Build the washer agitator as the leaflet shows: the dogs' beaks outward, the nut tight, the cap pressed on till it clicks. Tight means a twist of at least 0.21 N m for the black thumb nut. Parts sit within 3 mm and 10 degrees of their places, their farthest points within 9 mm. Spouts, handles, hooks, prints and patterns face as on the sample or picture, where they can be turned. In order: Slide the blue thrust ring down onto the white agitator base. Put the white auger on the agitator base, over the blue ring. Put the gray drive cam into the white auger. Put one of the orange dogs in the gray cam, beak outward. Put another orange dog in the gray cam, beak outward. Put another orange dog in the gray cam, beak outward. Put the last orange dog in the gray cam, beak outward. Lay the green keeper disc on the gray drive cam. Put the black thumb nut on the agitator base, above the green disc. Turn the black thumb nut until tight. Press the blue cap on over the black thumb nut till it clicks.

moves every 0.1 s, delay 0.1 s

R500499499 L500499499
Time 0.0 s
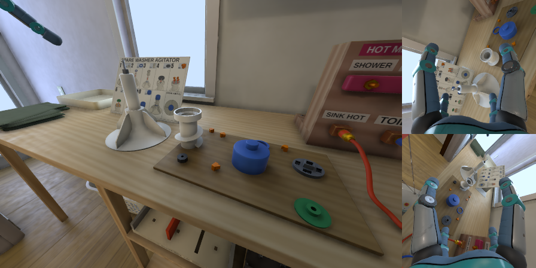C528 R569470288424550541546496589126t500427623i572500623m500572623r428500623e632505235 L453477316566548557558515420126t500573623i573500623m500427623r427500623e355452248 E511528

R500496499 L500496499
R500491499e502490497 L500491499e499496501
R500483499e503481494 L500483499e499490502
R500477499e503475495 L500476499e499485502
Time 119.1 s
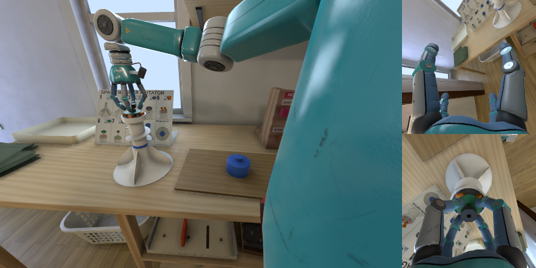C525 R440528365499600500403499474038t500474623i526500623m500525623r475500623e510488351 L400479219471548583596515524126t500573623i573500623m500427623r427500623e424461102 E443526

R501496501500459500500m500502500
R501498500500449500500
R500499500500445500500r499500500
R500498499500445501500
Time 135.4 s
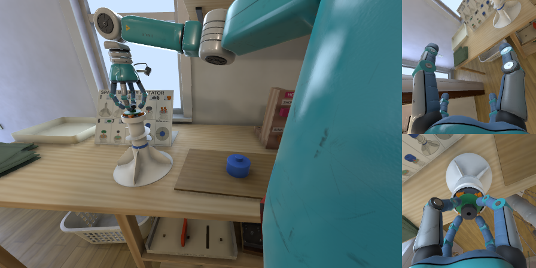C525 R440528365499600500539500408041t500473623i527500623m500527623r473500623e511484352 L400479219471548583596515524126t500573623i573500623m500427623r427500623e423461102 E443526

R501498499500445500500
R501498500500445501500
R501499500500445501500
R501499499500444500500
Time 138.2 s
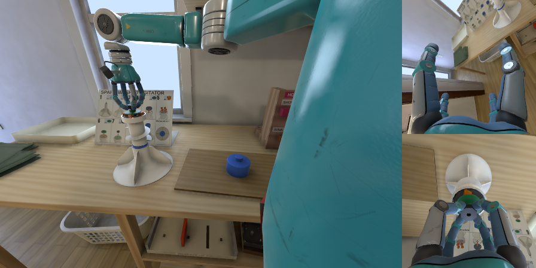C525 R440529365499600500443499582021t500483621i517500622m500517621r483500621e512481353 L400479219471548583596515524126t500573623i573500623m500427623r427500623e423461103 E443526

R501501500499556500500
R501501500499557500500
R501501500500557500500
R501501500500556499500
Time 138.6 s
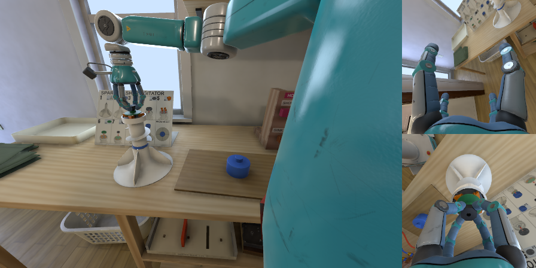C525 R440529366498600500521500598021t500483621i517500622m500517621r483500621e512482352 L400479219471548583596515524126t500573623i573500623m500427623r427500623e423461103 E443526

R501501500499556500500
R501500500499556500500
R501500500500556500500
R501501499500556499500
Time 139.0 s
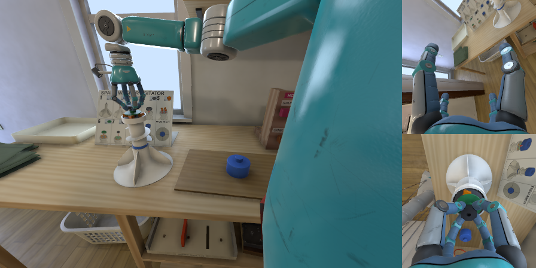C525 R440529366499600500586501551021t500483621i517500622m500517621r483500621e511483352 L400479219471548583596515524126t500573623i573500623m500427623r427500623e423461102 E443526

R501500499500556500500
R501500500499556500500
R501500500499556500500
R500500499500556500500
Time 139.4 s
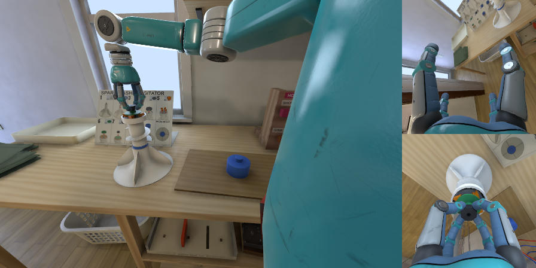C525 R440529366499600500596501472021t500483621i516500622m500517621r483500621e511484352 L400479219471548583596515524126t500573623i573500623m500427623r427500623e423461103 E443526

R500500500500556500500
R500500500500556500500
R500500500499557500500
R500500500499556500500e499509498
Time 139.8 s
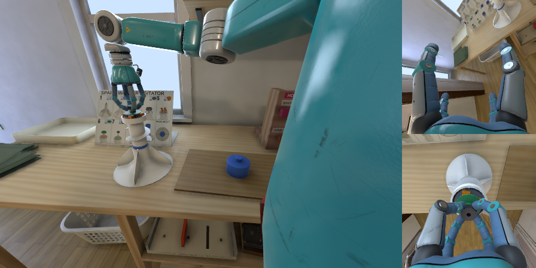C525 R440529366499600501544501410021t500483621i517500622m500517621r483500621e511485352 L400479219471548583596515524126t500573623i573500623m500427623r427500623e423461103 E443526

R500500500500556500500
R500500500500556500500
R500500500500556500500
R501500500500556500500
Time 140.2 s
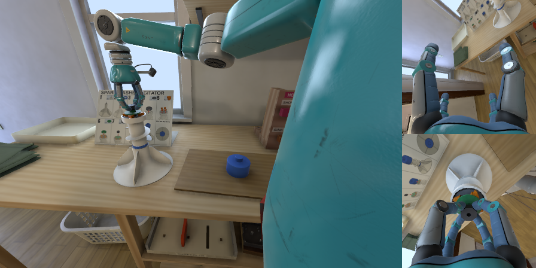C525 R440529365499600500464500407021t500483621i517500622m500517621r483500621e511488351 L400479219471548583596515524126t500573623i573500623m500427623r427500623e423461103 E443526

R501500500500556500500
R501500500499556500500
R501500500499553500500
R501500500500533500500
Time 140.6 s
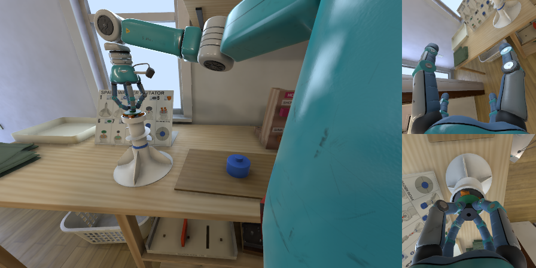C525 R440529365499600500407499462021t500483621i517500622m500517621r483500621e510489351 L400479219471548583596515524126t500573623i573500623m500427623r427500623e424461103 E443526

R501500500500513500500
R501500500500502500500
hold
Rt500521486i469499476m500469478r531499478
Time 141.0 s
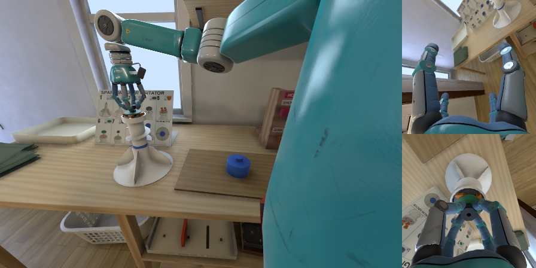C525 R440529365499600500402499482021t500482621i517500622m500517621r482500621e510490351 L400479219471548583596515524126t500573623i573500623m500427623r427500623e424461103 E443526

Rt500508496i487500494m500488494r512500494
Rt500499500i501500500m500501500r499500500
Rt500498500i502500500m500502500r498500500
Rt500497500i502500500m500502500r498500500
Ri502500500m500502500r498500500
hold
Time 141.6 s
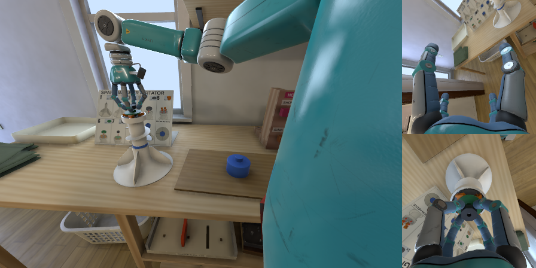C525 R440529365499600500402499482028t500479621i520500622m500520622r480500622e510490350 L400479219471548583596515524126t500573623i573500623m500427623r427500623e424461102 E443526

hold
R500498500500498500500t500498500i504500500m500503500r497500500
R500497500500492500500t500496501i505500501m500505501r496500501
R500495499500482500500t500495501i505500501m500505501r495500501
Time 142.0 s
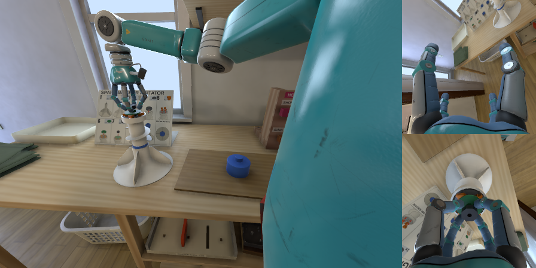C525 R440529366499600500403499477032t500477622i523500622m500523622r477500622e510489350 L400479219471548583596515524126t500573623i573500623m500427623r427500623e424461102 E443526

R501495499500467500500t500496501i504500501m500504501
R501497500500453500500r497500501
R501499500500447501500
R501499500501445501500t500499501i501500500
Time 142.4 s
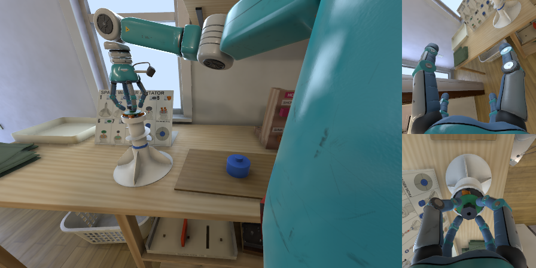C525 R440529366499600500434499425040t500474623i527500623m500527623r473500623e511487351 L400479219471548583596515524126t500573623i573500623m500427623r427500623e424461103 E443526

R500498499501445500500m500501500
R500498499500445500500
R500498500500445500500
R501499500500445500500
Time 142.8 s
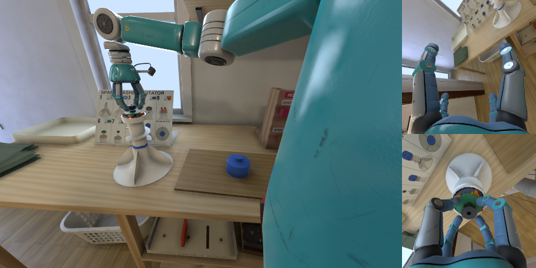C525 R440529365499600500509500400041t500473623i527500623m500527623r473500623e511485352 L400479219471548583596515524126t500573623i573500623m500427623r427500623e424461103 E443526

R501499500500445501500
R501499500500445501500e501500501
R501498499501445500500
R500498499501445500500
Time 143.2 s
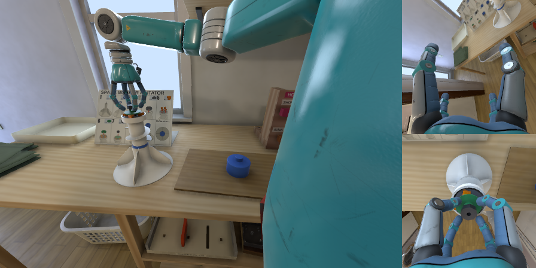C525 R440528365499600500579501438041t500473623i527500623m500527623r473500623e511484352 L400479219471548583596515524126t500573623i573500623m500427623r427500623e423461102 E443526

R500498500500445501500
R501499500500444500500
R501499500500445500500
R501499499500445500500
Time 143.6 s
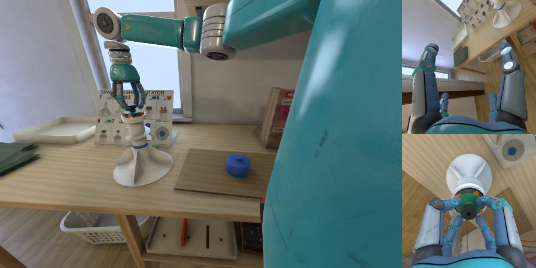C525 R440528365499600500599501515041t500473623i527500623m500527623r473500623e511482352 L400479219471548583596515524126t500573623i573500623m500427623r427500623e423461102 E443526

R500498499500445500500
R500498500500445501500
R501499500500445501500
R501499500501444500500
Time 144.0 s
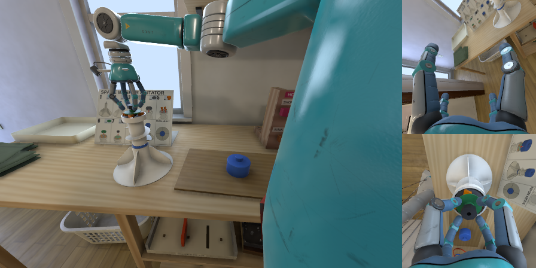C525 R440528365499600500557501582041t500473623i527500623m500527623r473500623e512481352 L400479219471548583596515524126t500573623i573500623m500427623r427500623e424461103 E443526

R501498500501445500500
R501498499500445500500
R501498499500445500500
R500499499500444500500e499503499
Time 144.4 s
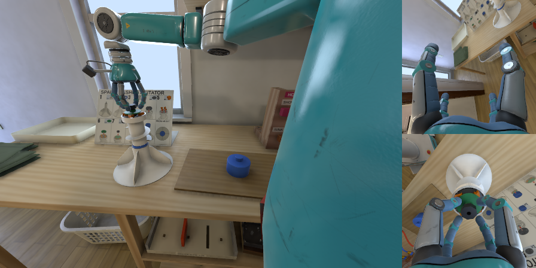C525 R440528365499600500479500598041t500473623i527500623m500527623r473500623e512480353 L400479219471548583596515524126t500573623i573500623m500427623r427500623e424461102 E443526

R500499500500445500500
R500499500500448500500t500505500i496500500m500496500r504500500
R501499500500464500500t500513500i488500500m500488500r512500500
R501499499500482500500i488500500r512500500
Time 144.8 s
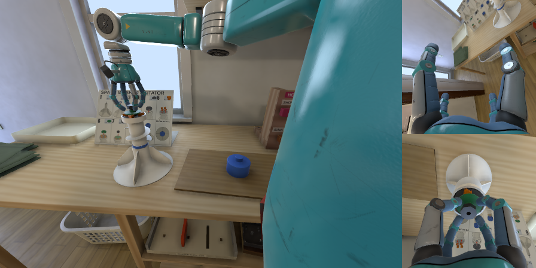C525 R440529366499600500421499562033t500478624i524500624m500524623r476500623e511480352 L400479219471548583596515524126t500573623i573500623m500427623r427500623e424461102 E443526

R501498499500493500500t500506500i494500500m500492500r506500500
Rt500502499i498500499m500499499r502500499
Rt500515492i481500490m500482490r519500490
Rt500525485i468500478m500468479r532500478
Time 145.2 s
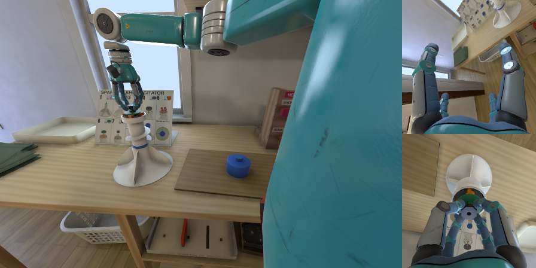C525 R440529365499600500418500557023t500482624i518500623m500519623r482500623e511480352 L400479219471548583596515524126t500573623i573500623m500427623r427500623e424461102 E443526

R500498500500502501500t500529479i462500470m500463471r538500470
R500500500500508501500t500530478i462500468m500462469r538500468
R500501500500518500500i462500468r538500468
R500501500500534500500t500531477i461500466m500461467r539500466
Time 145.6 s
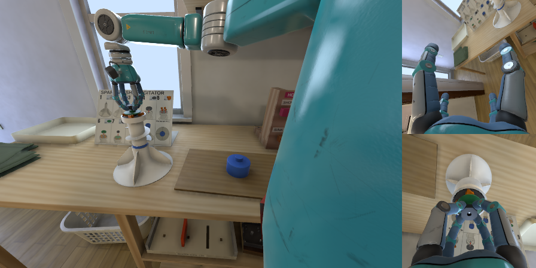C525 R440529365499600500426499567021t500484623i517500623m500518622r483500622e511481352 L400479219471548583596515524126t500573623i573500623m500427623r427500623e423461103 E443526

R500501500500548500500t500531476i460500464m500460465r540500465
R501501500500554500500t500532476m500460464r541500464
R501501500500556500500
R501501500500556500500t500532475i459500463r541500463
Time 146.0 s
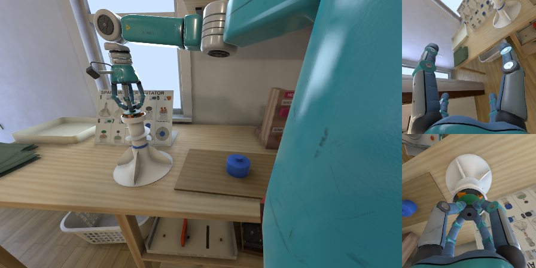C525 R440529365499600500491500600020t500484623i517500622m500518622r483500622e512481352 L400479219471548583596515524126t500573623i573500623m500427623r427500623e423461103 E443526

R501501500500556500500
R501501500499556500500
R501501500499557500500
R501501500500556499500
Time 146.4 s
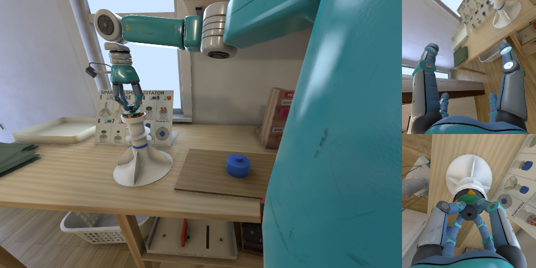C525 R440529365498600500567501574020t500484623i517500622m500518622r483500622e512482352 L400479219471548583596515524126t500573623i573500623m500427623r427500623e423461103 E443526

R501501500500556499500
R501501500500556500500
R502501500499557500500
R502501500499557500500e499509499
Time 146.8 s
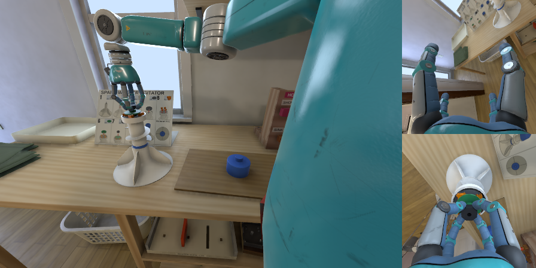C525 R440529365498600500600502501020t500484623i517500622m500517622r483500622e511483352 L400479219471548583596515524126t500573623i573500623m500427623r427500623e423461103 E443526

R501501500500556499500
R502501499500556499500
R502501499499556500500
R502501499499556500500
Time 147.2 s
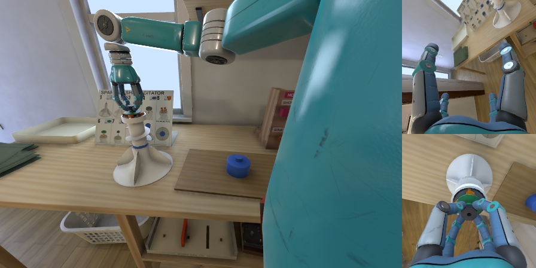C525 R440529366498600500568501427020t500484623i517500622m500517622r483500622e511485352 L400479219471548583596515524126t500573623i573500623m500427623r427500623e424461102 E443526

R501501499500556499500
R501501499500556499500
R501501499499556500500
R501501499499556500500
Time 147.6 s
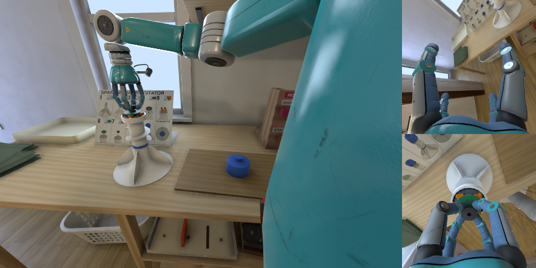C525 R440529366498600500493500400020t500484623i517500622m500518622r483500622e511487351 L400479219471548583596515524126t500573623i573500623m500427623r427500623e424461103 E443526

R501501499499556499500
R501501499499556499500
R501501499500556500500
R501501499500556500500
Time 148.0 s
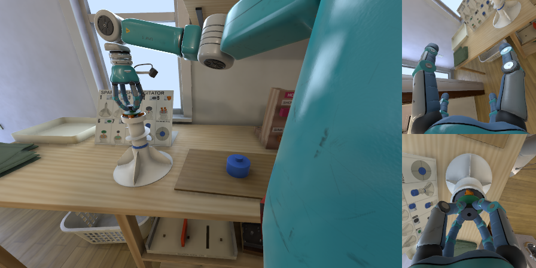C525 R440529366499600500422499437020t500484623i517500622m500518622r483500622e510488351 L400479219471548583596515524126t500573623i573500623m500427623r427500623e423461103 E443526

R501501499499553500500
R501501500499534500500
hold
R501500500500502500500
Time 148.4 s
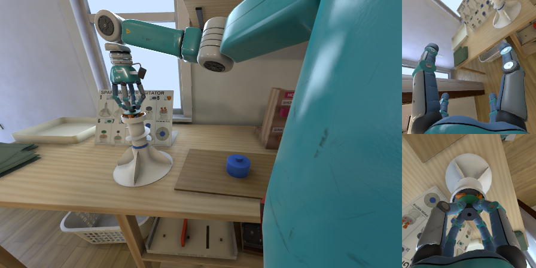C525 R440529366498600500401499483020t500484623i517500622m500518622r483500622e510489351 L400479219471548583596515524126t500573623i573500623m500427623r427500623e423461103 E443526

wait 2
Rt500526483i466500475m500466475r534500475
Rt500509496i486500494m500486494r514500494
Rt500499500i501500500m500501500r499500500
R501501500t500498500i502500500m500502500r498500500
Rt500497500i503500500m500503500r497500500
Rt500497500i503500500m500503500r497500500
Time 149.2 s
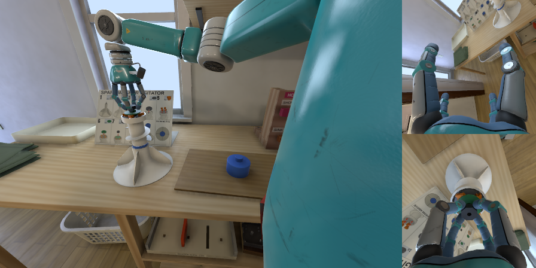C525 R440529366498600500401498484026t500481623i520500623m500520623r480500623e510489351 L400479219471548583596515524126t500573623i573500623m500427623r427500623e424461103 E443526

Rt500495500i505500500m500505500r495500500
Ri504500500m500504500r496500500
Rm500502500
Ri501500500
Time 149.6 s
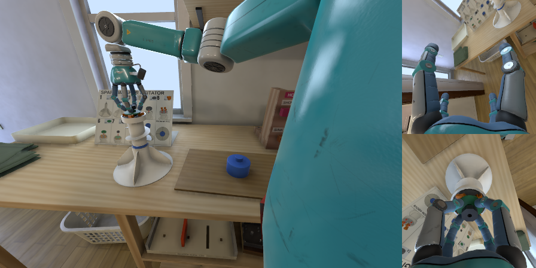C525 R440530366499600500401499483035t500476623i524500623m500525623r476500623e511489351 L400479219471548583596515524126t500573623i573500623m500427623r427500623e424461102 E443526

R500498499500499500500t500496500i503500500m500503500r497500500
R500496499500492500500r497500500
R500495500500482500500
R500496500501467500500t500499500
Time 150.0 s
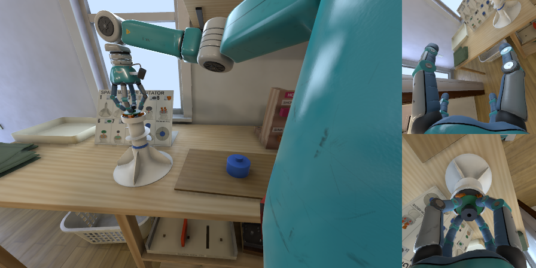C525 R440529365499600500403499475041t500473623i526500623m500527623r474500623e510489351 L400479219471548583596515524126t500573623i573500623m500427623r427500623e424461102 E443526

R500498500501453500500
R500499500500446500500
R501498500500445500500e500500500
R501498499500445500500
